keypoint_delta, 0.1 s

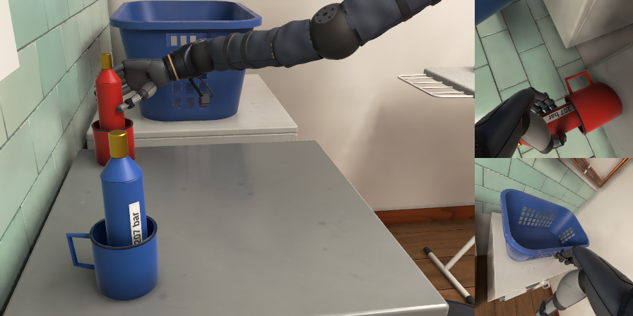R 167 32 1228, 0 100 0, -80 0 60, 96, tips 15 -12 123, 21 106 124, 4 106 125, -13 107 122, -28 104 102. L -257 287 927, -58 37 -73, 77 -4 -63, 45, tips 15 -16 124, 21 -76 125, 3 -76 125, -13 -76 122, -27 -75 109. Camera 413, 1 40 92, 100 -1 0

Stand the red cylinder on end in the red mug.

R501499500501501500501501499 L502510501488501510511500491t498466490i499518496m500509498r501505499l500500500
